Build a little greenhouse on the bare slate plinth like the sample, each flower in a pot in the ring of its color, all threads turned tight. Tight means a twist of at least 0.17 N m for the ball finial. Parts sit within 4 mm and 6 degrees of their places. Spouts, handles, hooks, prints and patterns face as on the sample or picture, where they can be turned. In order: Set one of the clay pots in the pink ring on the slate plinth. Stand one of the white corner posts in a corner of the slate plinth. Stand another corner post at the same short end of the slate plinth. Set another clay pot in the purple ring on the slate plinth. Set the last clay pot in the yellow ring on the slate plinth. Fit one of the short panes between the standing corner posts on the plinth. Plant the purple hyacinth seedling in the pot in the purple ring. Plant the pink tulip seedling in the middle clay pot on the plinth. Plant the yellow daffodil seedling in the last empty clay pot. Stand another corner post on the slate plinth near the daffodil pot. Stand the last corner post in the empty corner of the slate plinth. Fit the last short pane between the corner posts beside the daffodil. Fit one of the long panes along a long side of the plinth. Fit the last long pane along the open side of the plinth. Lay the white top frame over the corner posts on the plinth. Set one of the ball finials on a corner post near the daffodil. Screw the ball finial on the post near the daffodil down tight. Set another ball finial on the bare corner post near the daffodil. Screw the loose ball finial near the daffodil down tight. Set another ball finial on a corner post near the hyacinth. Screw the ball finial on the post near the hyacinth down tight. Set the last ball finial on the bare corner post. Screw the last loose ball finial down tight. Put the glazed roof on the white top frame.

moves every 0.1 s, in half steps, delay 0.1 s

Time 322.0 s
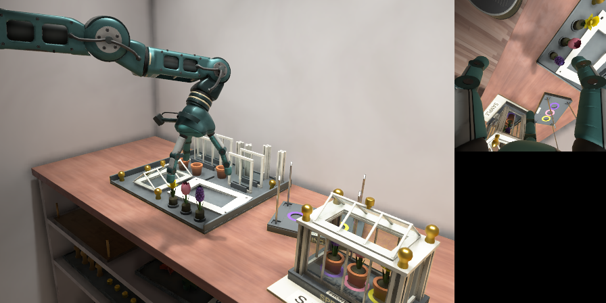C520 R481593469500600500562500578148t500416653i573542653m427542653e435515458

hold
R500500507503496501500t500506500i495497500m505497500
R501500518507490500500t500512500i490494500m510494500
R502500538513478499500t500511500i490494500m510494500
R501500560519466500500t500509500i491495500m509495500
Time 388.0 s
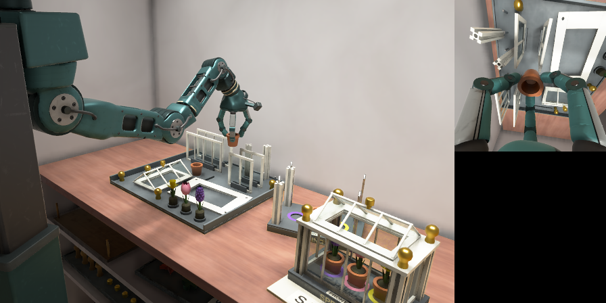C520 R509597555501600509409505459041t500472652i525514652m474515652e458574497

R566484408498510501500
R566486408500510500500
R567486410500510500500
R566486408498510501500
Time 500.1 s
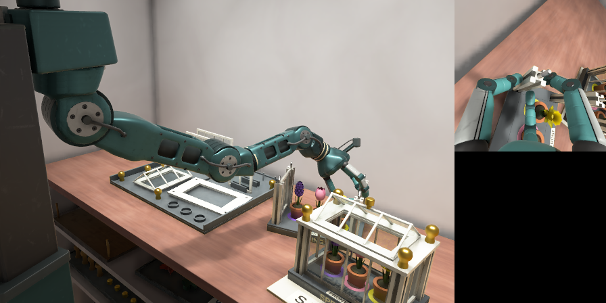C520 R596619488563567461447500415030t500475653i520511652m480512652e496583459

hold
R498500501
Rm498501500
hold
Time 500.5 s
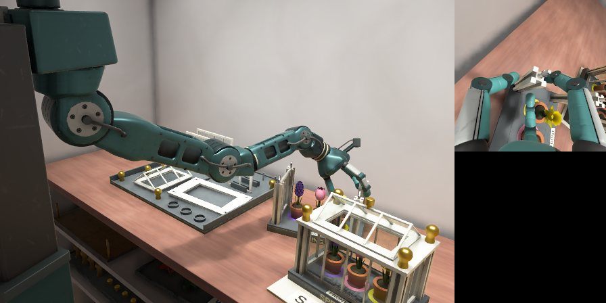C520 R596619488563567461447500415044t500469653i526515652m474515652e496584459

hold
R500486500t500502500i499500500m501499500
R498470501t500505498i495497498m506497498
R495442503501498502500t500501500i499500500m501500500
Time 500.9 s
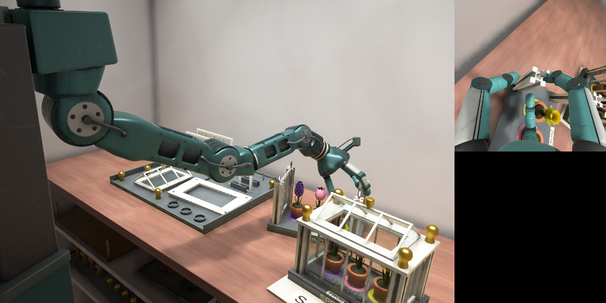C520 R596617488563567461447500415044t500470653i526515652m474515652e496584459

R488424507500496504500t500504499i496498499m504497499
R472422519503492510500t500499501i501501501m498501501
R453434534506486517500
R434452545507480524500
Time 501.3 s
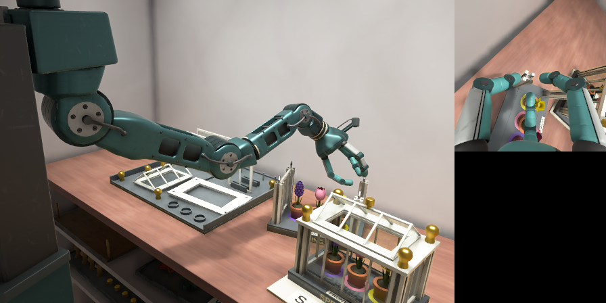C520 R591603491561571465451499413038t500472652i524514651m476514652e496582460

R425468553509476527500
R419482556510474529500
R421484555509474530500
R421484555509474530500
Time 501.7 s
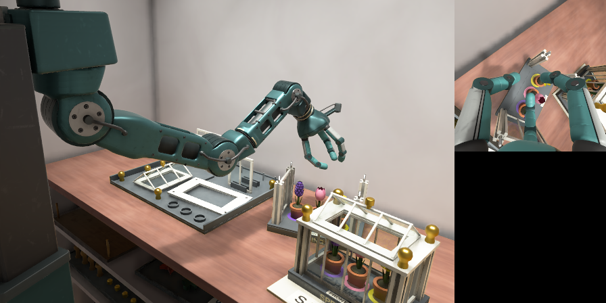C520 R576597503552583480468497405041t500471652i525514652m475514652e494581462

R419484556510474529500
R419490556510476529500
R419496556509476530500
R419506556510474531500
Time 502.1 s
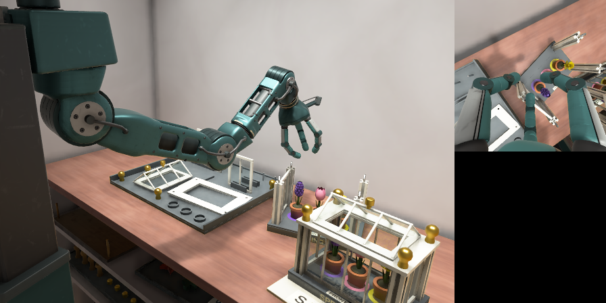C520 R558595515536593494486499401041t500471652i525514652m475514652e493579465

R421514555512474530500
R423520554510476529500
R421522555510476529500
R422522557510474529500
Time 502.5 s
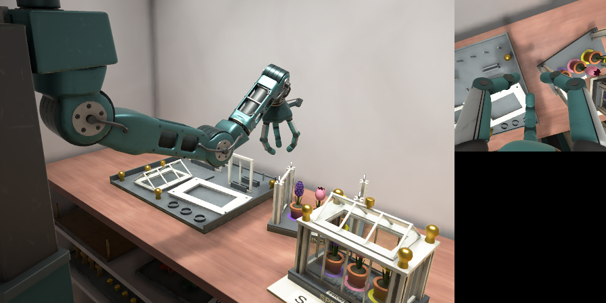C520 R541598527516599506504505400041t500471652i525514652m475514652e492578468

R422520557510474529500
R426520555510476529500
R431518549508478525500
R443516542508480521500
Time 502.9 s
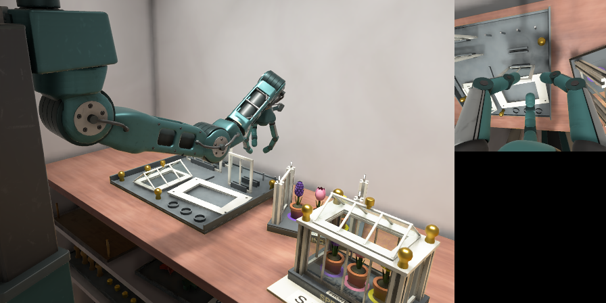C520 R524602539494599514520515403041t500471652i525514652m475514652e489577471

R454512533506484517500
R469508521506490513500
R481504514504494507500
R490504506502498503500
